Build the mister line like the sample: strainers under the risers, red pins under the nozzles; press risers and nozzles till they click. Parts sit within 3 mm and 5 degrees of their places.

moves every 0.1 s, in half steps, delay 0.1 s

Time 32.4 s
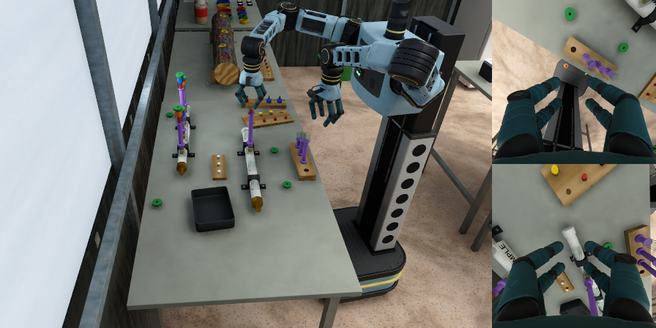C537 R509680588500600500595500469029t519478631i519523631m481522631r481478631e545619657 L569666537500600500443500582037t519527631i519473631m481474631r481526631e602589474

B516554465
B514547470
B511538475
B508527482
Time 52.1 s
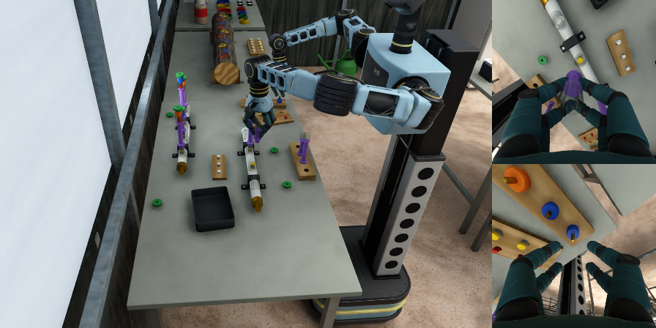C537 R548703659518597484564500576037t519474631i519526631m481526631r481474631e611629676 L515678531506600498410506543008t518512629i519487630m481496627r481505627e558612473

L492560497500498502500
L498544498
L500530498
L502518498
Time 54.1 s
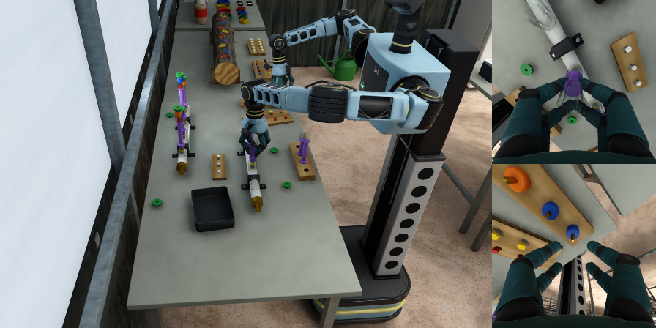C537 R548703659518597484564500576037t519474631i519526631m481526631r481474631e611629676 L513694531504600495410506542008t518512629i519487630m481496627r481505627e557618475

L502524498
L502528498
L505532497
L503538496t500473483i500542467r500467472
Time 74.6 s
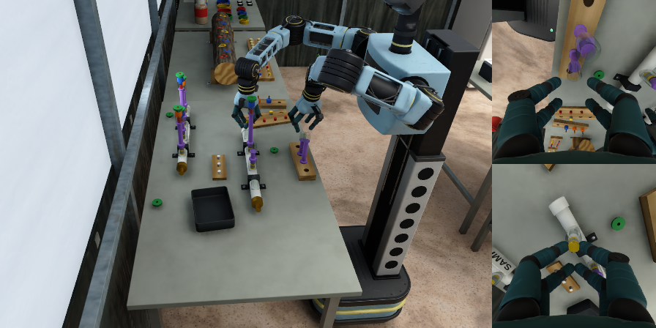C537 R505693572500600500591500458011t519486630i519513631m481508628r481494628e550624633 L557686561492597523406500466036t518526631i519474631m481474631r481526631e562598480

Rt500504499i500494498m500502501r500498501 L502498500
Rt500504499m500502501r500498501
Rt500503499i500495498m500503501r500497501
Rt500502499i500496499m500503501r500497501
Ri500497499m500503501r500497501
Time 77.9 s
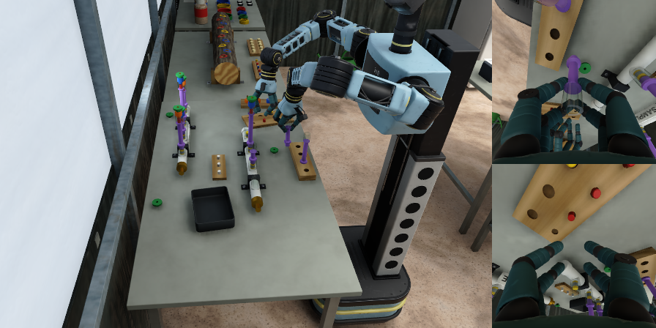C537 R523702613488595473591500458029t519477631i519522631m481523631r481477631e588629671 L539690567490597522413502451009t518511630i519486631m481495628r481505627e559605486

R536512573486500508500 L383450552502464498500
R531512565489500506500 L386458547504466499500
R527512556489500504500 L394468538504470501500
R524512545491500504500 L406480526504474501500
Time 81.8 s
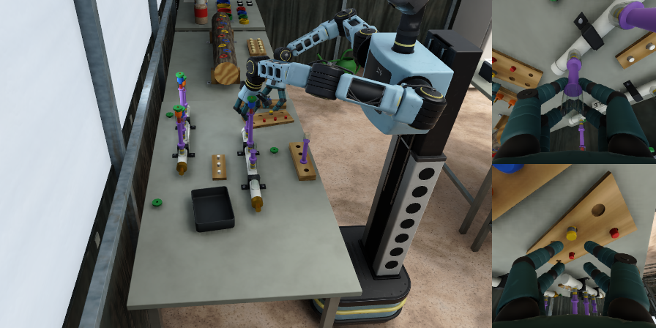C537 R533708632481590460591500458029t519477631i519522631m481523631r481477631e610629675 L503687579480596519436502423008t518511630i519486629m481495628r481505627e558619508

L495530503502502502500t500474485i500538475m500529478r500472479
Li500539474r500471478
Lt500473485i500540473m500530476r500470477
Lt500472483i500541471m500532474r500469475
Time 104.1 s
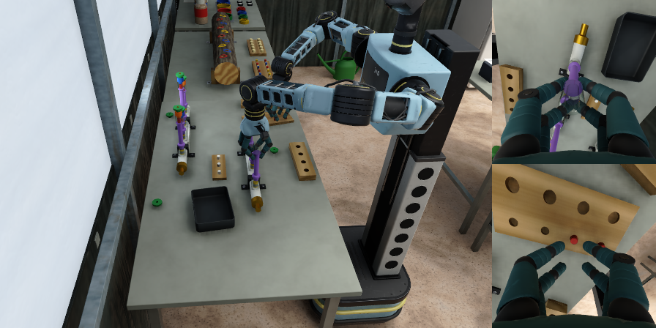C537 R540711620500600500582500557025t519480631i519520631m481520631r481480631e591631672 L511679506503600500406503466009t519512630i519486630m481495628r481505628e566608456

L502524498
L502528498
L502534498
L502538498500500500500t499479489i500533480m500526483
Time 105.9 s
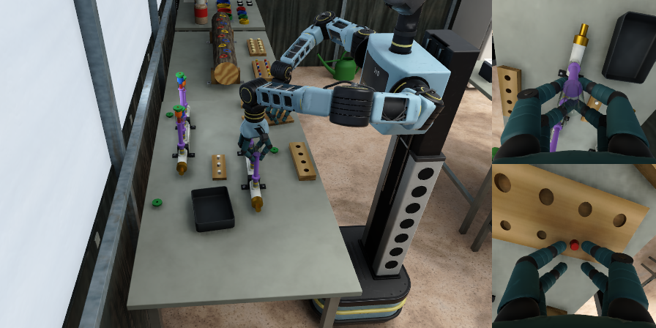C537 R540716620501600500582500557019t519483631i519517631m481518631r481482631e589631671 L511681506503600500406503466008t519511629i519486630m481495628r481505628e566609456

Rt500504500m500496500r500504500 Lt500473484i500542469m500533473r500467472
Rt500502499i500495498m500496499r500504499 Lt500474485i500541471m500533474r500467474
Rt500511495i500481491m500482492r500518492 Lm500532474r500468474
Rt500518491i500472484m500473485r500527485 Li500540471m500532475r500468475
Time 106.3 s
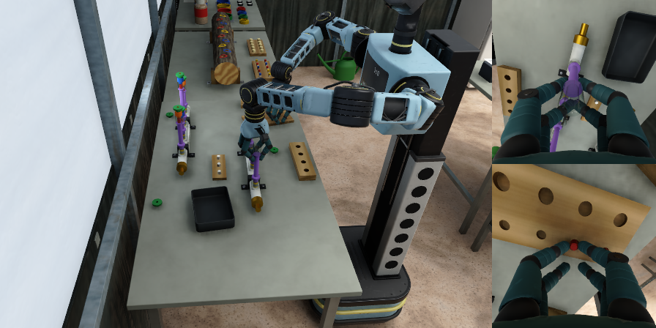C537 R540716620501600500582500557010t519487631i519513631m481513630r481486631e589631671 L511681506502600500406502466008t518511629i519486630m481495628r481505628e566609456

Rt500519491i500472484m500476486r500525486 Li500540472m500531476
Ri500474485m500481489r500520489 Lt500475486i500539473r500469477
Rt500517492m500482489r500518489 Lt500487494i500522489m500517490r500483490
Rt500515493i500475486m500483490r500517490 L502498498t499500500i500501500m500501500r500500499
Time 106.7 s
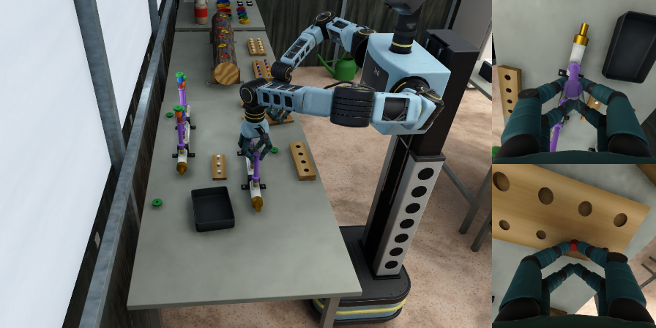C537 R540716620500600500582500557006t519489629i519510630m481505627r481495627e589631671 L511681506502600500406502466009t519512629i519486630m481495628r481505628e566609456

R502494500i500476487m500484491 L502500498t500502500i500498500m500498500r500502500
R502484500t500514494i500477488r500516491 Lt500504500i500496500m500496500r500503500
R501474492m500485492r500515491 L502496498t500511500i500490500m500486501r500513501
R502468480i500478489r500515492 L502488498t500513501i500487500m500484502r500516502
R503460460m500486492r500514492 L503476494t500509501i500492500m500485502r500515502
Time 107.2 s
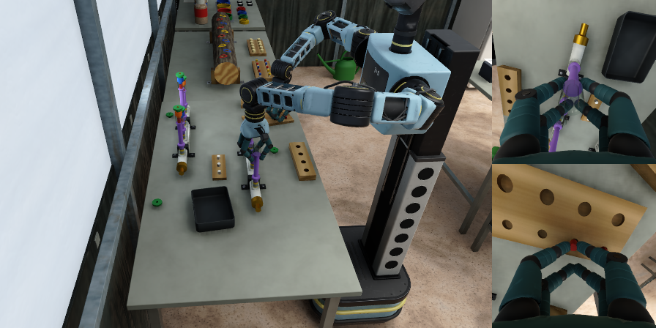C537 R540714620500600500582500557006t519488630i519510630m481505627r481495628e590631671 L511681506502600500406502466020t518517630i519481631m481490629r481510629e566609456

R505450436t500513494i500479489 L505462493i500497500
R506440412m500487493r500513493 L509448485m500495501r500505501
R507432394t500512495i500480490 L514434480
R505430383 L521430473t500505500i500496500m500494500r500506500
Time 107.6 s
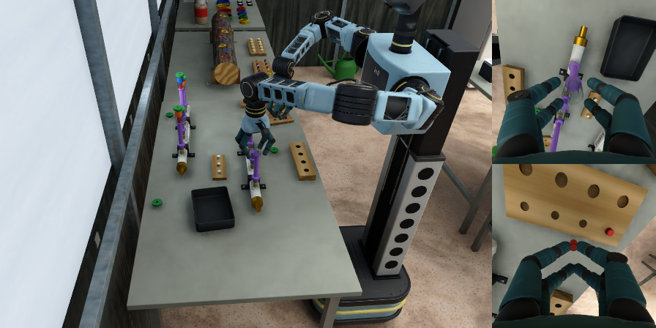C537 R540705609500600500582500557006t519489629i519511630m481506627r481495628e582629668 L512674505502600500406502466036t518526631i519473631m481475631r481525631e568605454

R504430379 L528432468m500494500r500506500
R504432379e407472428 L537444466500500500500i500496500
R502432378 L543460467
R498434378i500481491m500488494r500512494 L549476474
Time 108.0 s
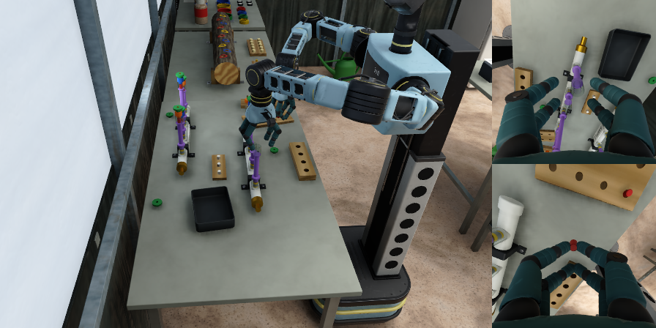C537 R541694591500600500582500557006t519488630i519511630m481506627r481495628e570627660 L516664500502600500406502466044t518531631i519470631m481470631r481530631e573602450

R492436377 L555490479500500500500
R488438376 L561506487e535496466
R482440375 L568522494
R476444376t500511495m500489494r500511494 L575536501500500500500
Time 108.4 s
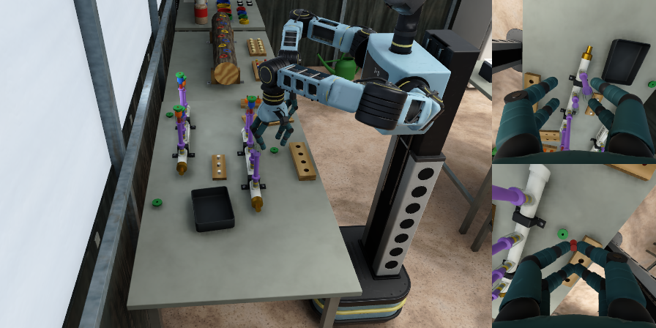C537 R539683570501600501582499557006t519488630i519511630m481506628r481495628e556621644 L524662497501600500406501466045t518531631i519469631m481469631r481531631e579601444

R467448376i500482491 L577546512
R457454378 L578556518500500500500
R446460381 L575560524
R437472387 L570564527
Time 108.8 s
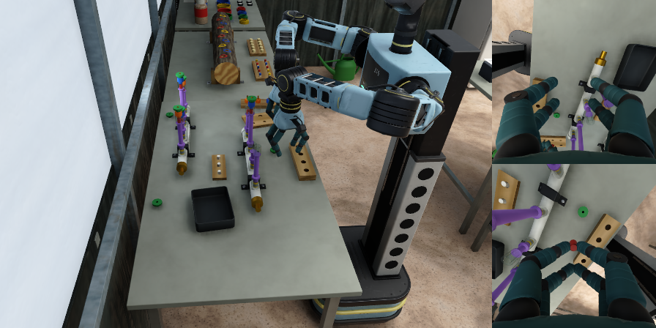C537 R534674549501600501582499557006t519488630i519511630m481506628r481495628e548617624 L537669498501600500406501466045t518531631i519469631m481469631r481531631e584603439

R429484396 L568566529500500500500
R430498412 L564568528
R434510429 L558568527e487512504
R446522450 L551564521
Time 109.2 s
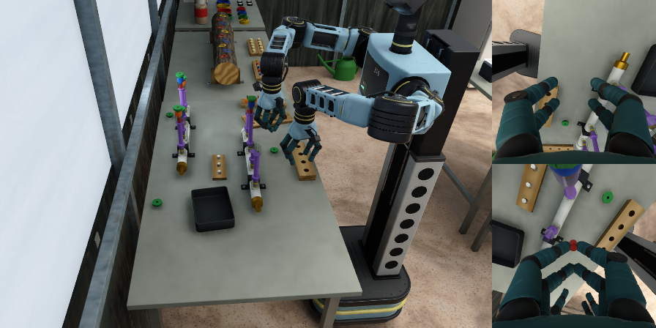C537 R523671530502600501582498557006t519488630i519511630m481506628r481495628e546617603 L548680502500600499406500466045t518531631i519469631m481469631r481531631e583606438

R459530468 L542556518
R473530483 L530546512
R485526493 L521534508
R492518501 L513520504
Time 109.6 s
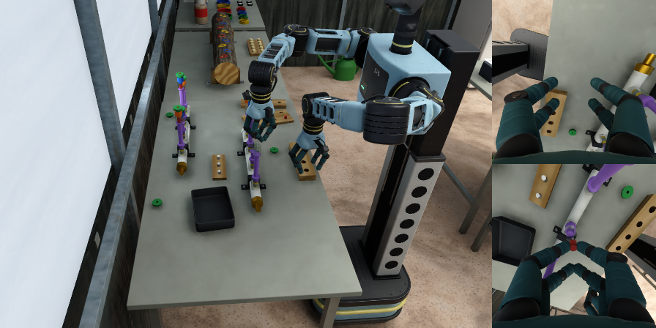C537 R515675522501600500582499557006t519488630i519511630m481506628r481495628e547620592 L555691505500600500406500466045t518531631i519469631m481469631r481531631e581608439

L508510501
hold
hold
hold
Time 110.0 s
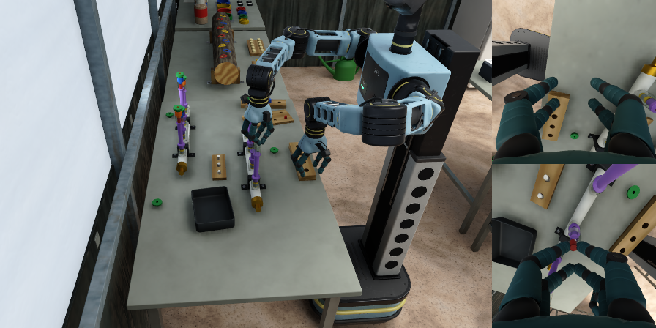C537 R514677522501600500582500557006t519488630i519511630m481506628r481495628e547621592 L557693505500600500406500466045t518531631i519469631m481469631r481531631e580609439

hold
hold
hold
hold
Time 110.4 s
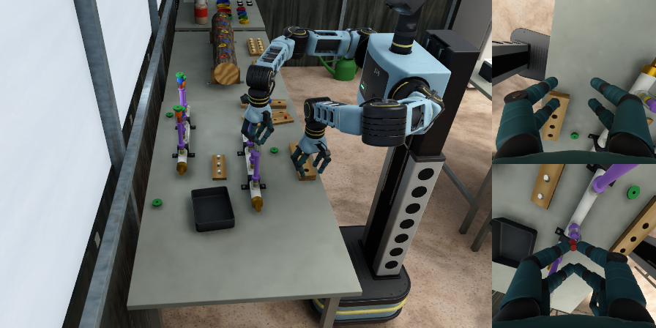C537 R514677522500600500582500557006t519488630i519511630m481506628r481495628e547621592 L557693505500600500406500466045t518531631i519469631m481469631r481531631e580609439

hold
R503500505 L501498506
R503500507
hold
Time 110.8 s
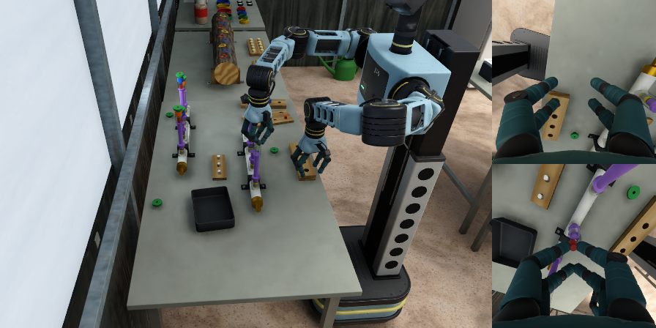C537 R514677522500600500582500557006t519488630i519511630m481506628r481495628e547621592 L557693505500600500406500466045t518531631i519469631m481469631r481531631e580609439

hold
hold
hold
R503504505
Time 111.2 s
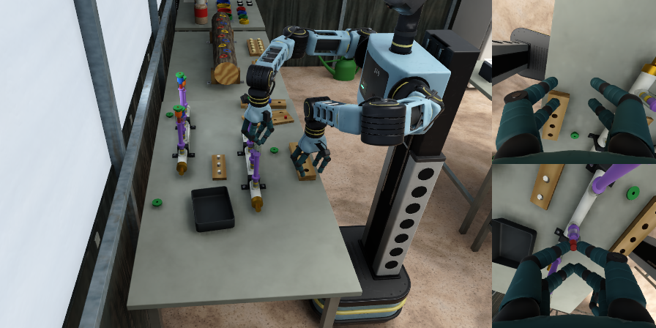C537 R514677523500600500582500557006t519488630i519511630m481506628r481495628e547621592 L556693506500600500406500466045t518531631i519469631m481469631r481531631e580609439

R503508507
R503514507
R501516506
R501514504
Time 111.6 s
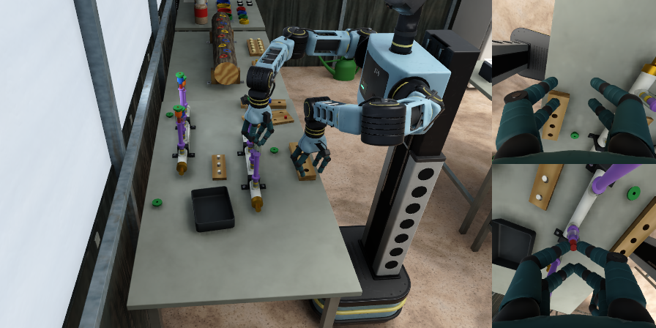C537 R514679523500600500582500557006t519488630i519511630m481506628r481495628e546622593 L556693506500600500406500466045t518531631i519469631m481469631r481531631e580609439

R502508502t500509497i500486494m500491496r500509496
R502504502t500503499i500495498m500497499r500503499
R502502502t500499500i500501500m500501500r500499500
Rt500497500i500503500m500503500r500497500
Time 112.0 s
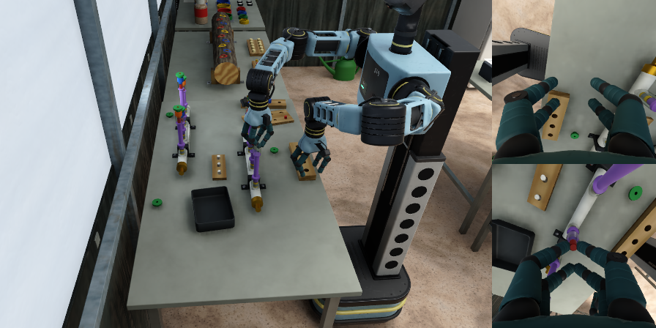C537 R514681523501600500582500557008t519487630i519511630m481506628r481494628e546623593 L556693506500600500406500466045t518531631i519469631m481469631r481531631e580609439

R502498502t500495500i500505500m500505500r500495500
R499486496t500493500i500508500m500509501r500491501
R494468491t500495500m500510502r500490502
R484442489t500497500m500508502r500492502
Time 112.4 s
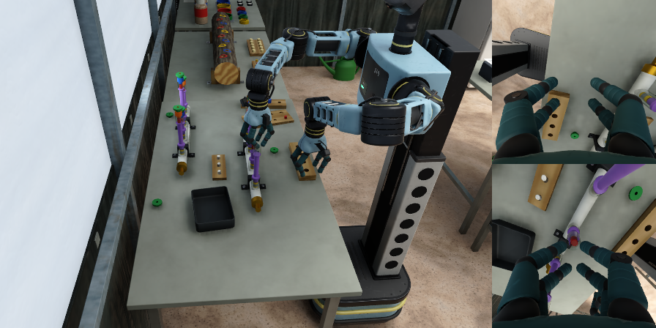C537 R514679523500600500582500557022t519480630i519519631m481515629r481486629e547622592 L556693506500600500406500466045t518531631i519469631m481469631r481531631e580609439

R472420495t500494501i500507501m500511502r500489502
R457406515t500494501i500507500m500509501r500491501
R447402535m500507501r500493501
R440408564i500503500
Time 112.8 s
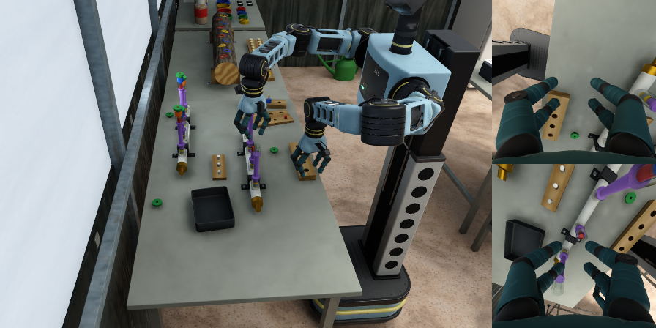C537 R508667523501600500582500557034t519475631i519525631m481524631r481476631e548618588 L556693505500600500406500466045t518531631i519469631m481469631r481531631e580609439

R440420587r500498500
R442434605
R448446619
R457460628
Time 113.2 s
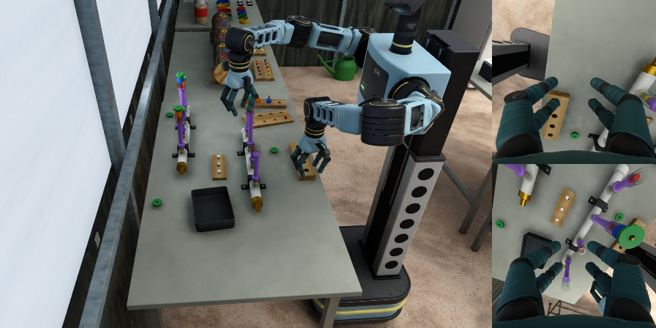C537 R498654537501600500582500557036t519474631i519527631m481526631r481474631e548612592 L556693506500600500406500466045t518531631i519469631m481469631r481531631e580609439

R466472634
R477486638
R485496640
R497506642
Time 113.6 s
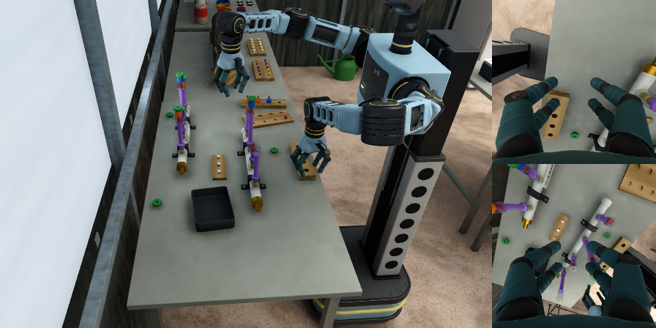C537 R491649559500600499582500557036t519474631i519527631m481526631r481474631e547610607 L556693506500600500406500466045t518531631i519469631m481469631r481531631e580609439

R505516641
R518524639e528512615
R527532635e537516612
R535538630e547518610
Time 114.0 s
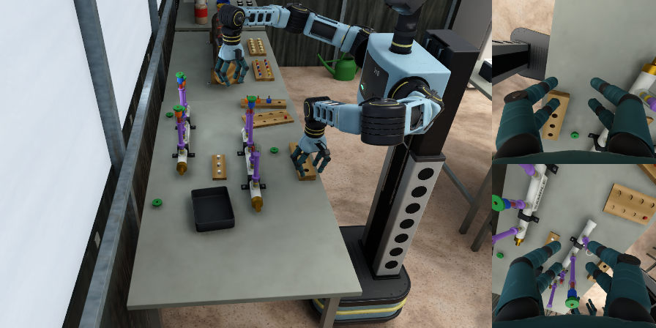C537 R492652583500600499582500557036t519474631i519527631m481526631r481474631e550612628 L556693506500600500406500466045t518531631i519469631m481469631r481531631e580609439

R540544627
R547548622
R552554619
R557556614
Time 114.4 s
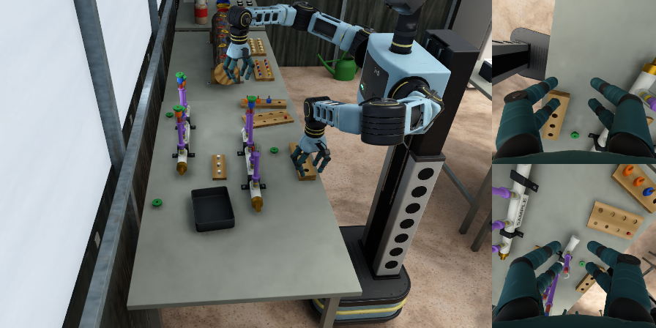C537 R498660604500600500582500557036t519474631i519527631m481526631r481474631e559615647 L556693506500600500406500466045t518531631i519469631m481469631r481531631e580609439

R561560611
R566564607
R567566603
R569568600
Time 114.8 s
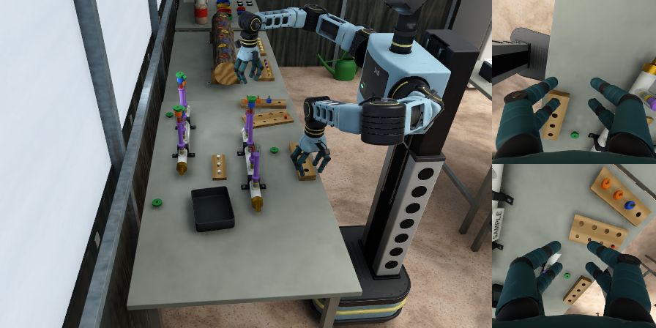C537 R508671623500600500582500557036t519474631i519527631m481526631r481474631e572621661 L556693506500600500406500466045t518531631i519469631m481469631r481531631e580609439

R572570596
R573574592
R573576588
R573576582
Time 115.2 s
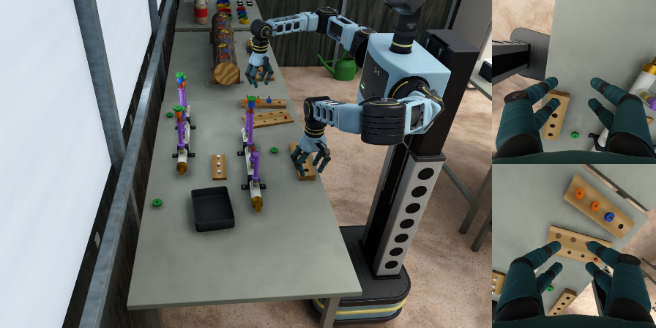C537 R520683640500600499582500557036t519474631i519527631m481526631r481474631e588626671 L556693506500600500406500466045t518531631i519469631m481469631r481531631e580609439

R568574575
R560570564
R548562551
R536552537
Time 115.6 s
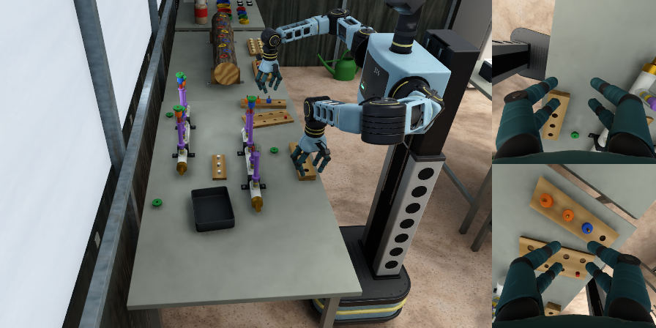C537 R530696652500600499582500557036t519474631i519527631m481526631r481474631e602629675 L556693506500600500406500466045t518531631i519469631m481469631r481531631e580609439

R526542527
R518532515
R511522508
hold
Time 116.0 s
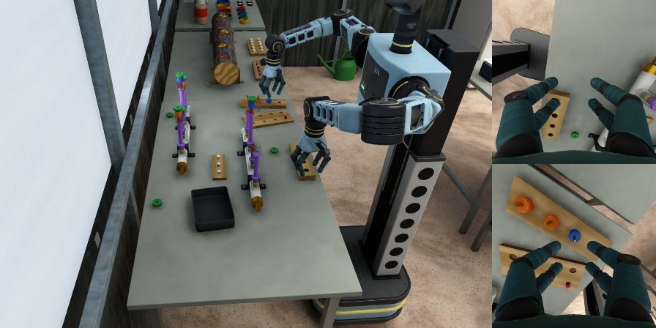C537 R534703657501600500582500557036t519474631i519527631m481526631r481474631e606629675 L556693506500600500406500466045t518531631i519469631m481469631r481531631e580609439

hold
R502500498
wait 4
R501498496
R501498494
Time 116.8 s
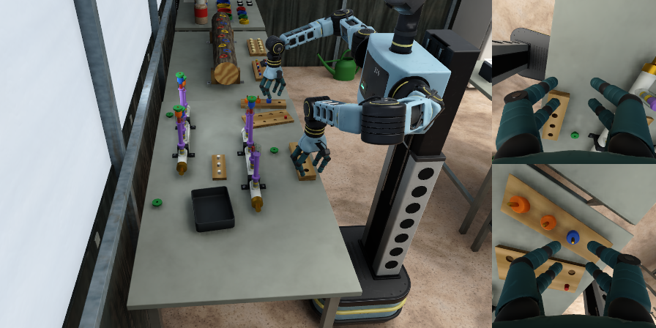C537 R535704657500600500582500557036t519474631i519527631m481526631r481474631e607629675 L556693506500600500406500466045t518531631i519469631m481469631r481531631e580609439

hold
hold
hold
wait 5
R500512500
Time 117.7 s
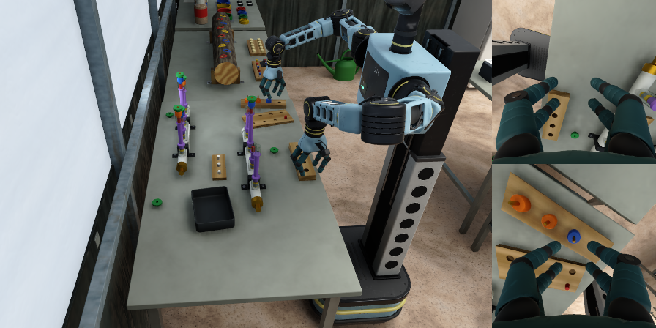C537 R535704657500600500582500557036t519474631i519527631m481526631r481474631e606629675 L556693506500600500406500466045t518531631i519469631m481469631r481531631e580609439

R500526500
R500538500
R500540498
R502536498
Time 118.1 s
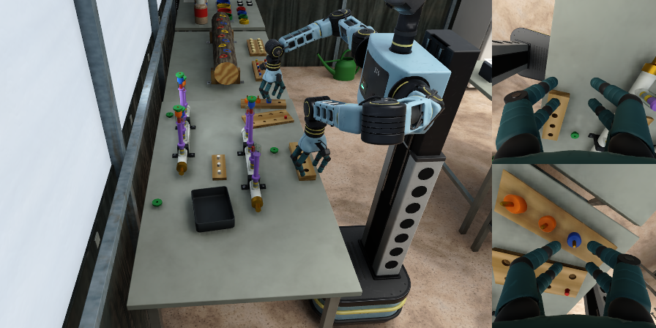C537 R534709657501600500582500557036t519474631i519527631m481526631r481474631e605630675 L556693506500600500406500466045t518531631i519469631m481469631r481531631e580609439

R502528498t500506500i500494500m500494500r500506500
R502516498t500512500i500488500m500488500r500512500
R502508498t500508500i500491500m500492500r500509500
Rt500510497i500484495m500483495r500516495
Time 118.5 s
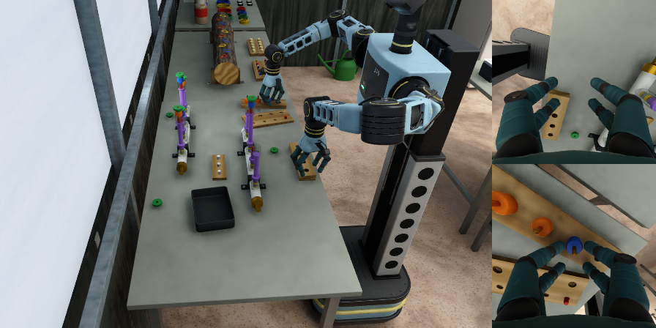C537 R534714657501600500582500557021t519482631i519519631m481518631r481482631e603630675 L556693506500600500406500466045t518531631i519469631m481469631r481531631e580609439

Rt500521489i500467482m500468482r500531482
R502500498t500528484i500459473m500463474r500537474
Rt500525486i500462476m500475482r500525483
R502494498t500525487i500461475m500475483r500525484
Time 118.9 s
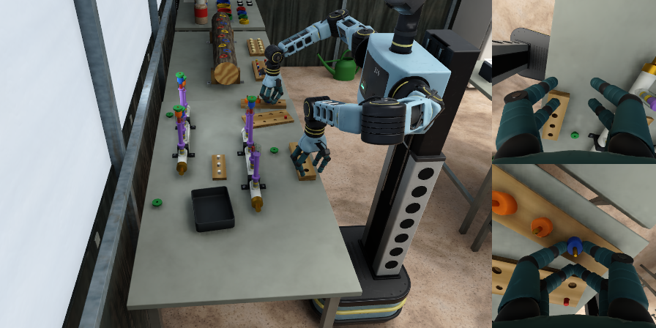C537 R534714657500600500582500557017t519485630i519518631m481505626r481495626e603630675 L556693506500600500406500466045t518531631i519469631m481469631r481531631e580609439

R502488498i500460475
R502478498r500525483
R503472496
R504472487t499524488i500461476m500476483r500524484
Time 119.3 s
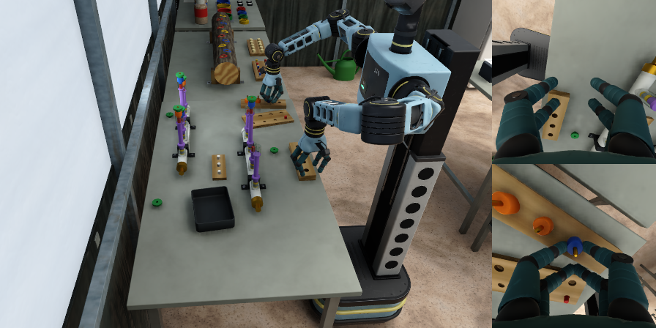C537 R534712657500600500582500557017t519485630i519518631m481505626r481495626e604630675 L556693506500600500406500466045t518531631i519469631m481469631r481531631e580609439

R509474473i500462477m500476484
R515470448t500523489r500523485
R520462424i500463478m500477485
R524454401
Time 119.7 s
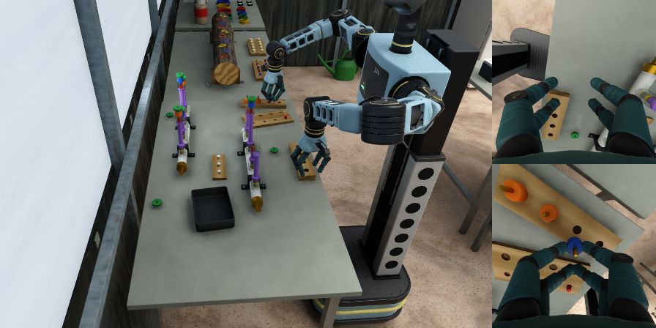C537 R536707652500600500582500557017t519485630i519518631m481505627r481495626e605629675 L556693506500600500406500466045t518531631i519469631m481469631r481531631e580609439

R527448385500500498500r500522485
R527446375
R525446372t500522490i500464479m500478486r500521486
R523448370500500498500e431494486
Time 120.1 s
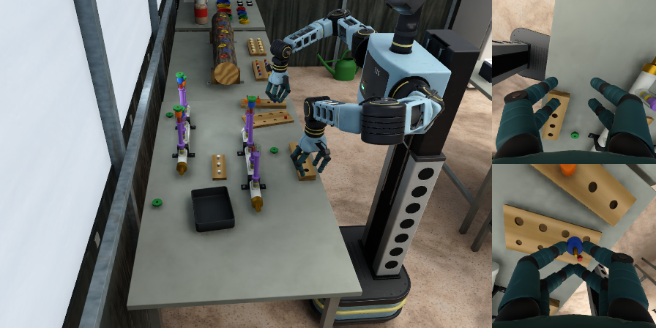C537 R540699633501600501582499557017t519485630i519518631m481505627r481495626e603629675 L556693506500600500406500466045t518531631i519469631m481469631r481531631e580609439

R519448369r500521487e417488477 Le500496502
R516448369501500496500m500479486
R511448370i500465480
R507450369t500521490m500479487r500520487
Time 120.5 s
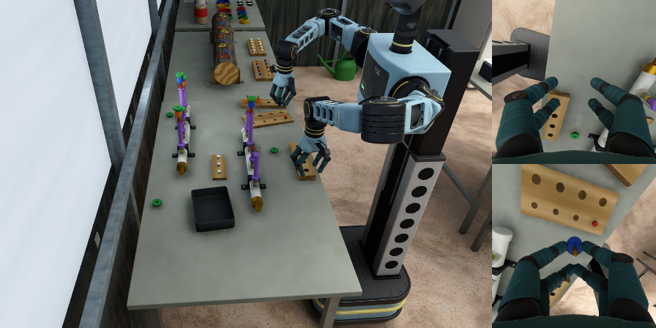C537 R543690611501600501582498557017t519485630i519518631m481505627r481495626e590628672 L556693506501600500406500466045t518531631i519469631m481469631r481531631e580609440

R504452367500500498500
R498452365
R492452364
R486456365498500498500
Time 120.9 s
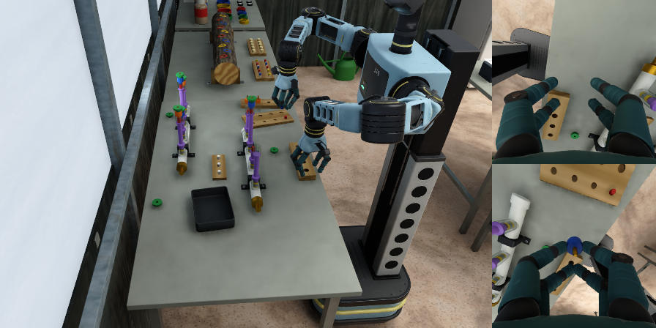C537 R543681586502600503582497557017t519485630i519518631m481505627r481495626e567623657 L556693506500600500406500466045t518531631i519469631m481469631r481531631e580609440

R481458367e411470386
R475460367498500498500
R467462366
R459466369
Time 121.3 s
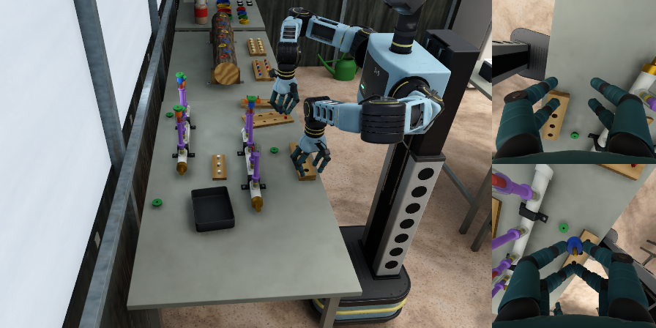C537 R539675567504600503582495557017t519485630i519518631m481505627r481495626e555619642 L556693506500600500406500466045t518531631i519469631m481469631r481531631e580609440

R452472369498500500500
R445478374
R439484377500500498500
R433492384
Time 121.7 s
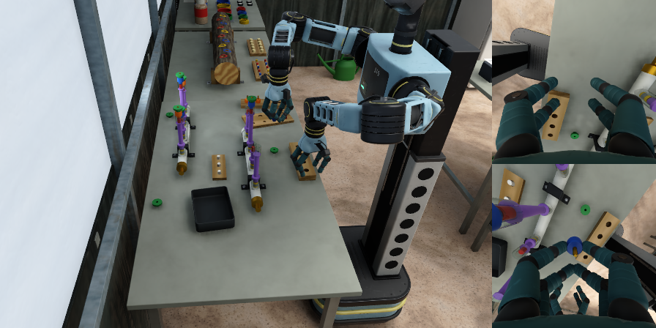C537 R531671545505600503582494557017t519485630i519518631m481505627r481495626e547617621 L556693506500600500406500466045t518531631i519469631m481469631r481531631e580609440

R432500394
R436510413
R443518431
R456524451
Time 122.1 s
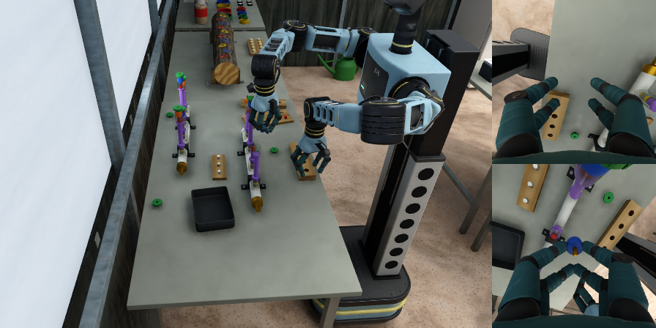C537 R518671527506600504582492557017t519485630i519518631m481505627r481495626e547618594 L556693505500600500406500466045t518531631i519469631m481469631r481531631e580609440

R469528468
R481526482
R491520492
R496512499
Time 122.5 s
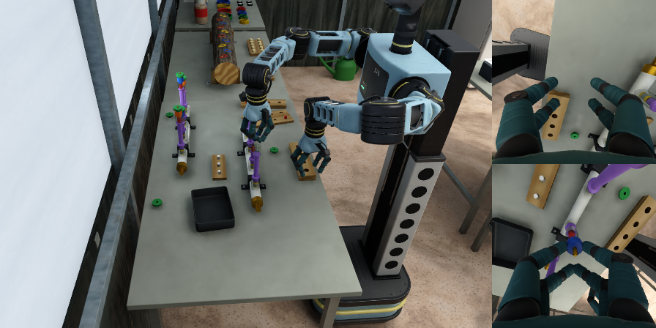C537 R514676522506600504582493557017t519485630i519518631m481505627r481495626e548621588 L556693506500600500406500466045t518531631i519469631m481469631r481531631e580609440

hold
hold
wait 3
R503498505
R503500507
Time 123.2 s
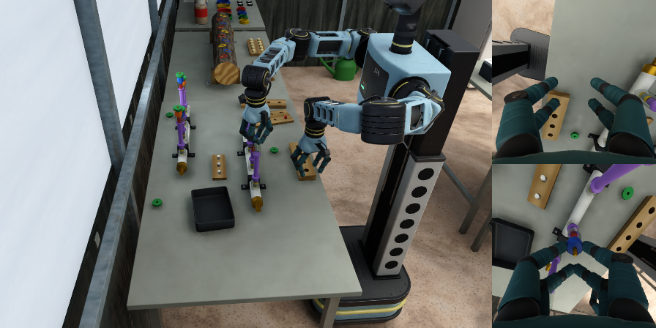C537 R514676522505600503582494557017t519485630i519518631m481505627r481495626e548621588 L556693506500600500406500466045t518531631i519469631m481469631r481531631e580609440

hold
R503500505
Rt499520491i501465479
hold
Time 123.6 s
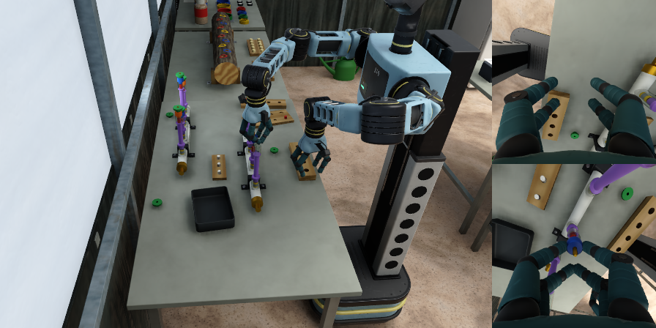C537 R514677522505600503582494557017t519485630i519518631m481505627r481495626e548621588 L556693506500600500406500466045t518531631i519469631m481469631r481531631e580609440

hold
hold
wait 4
R502502502
R501508504498500502500
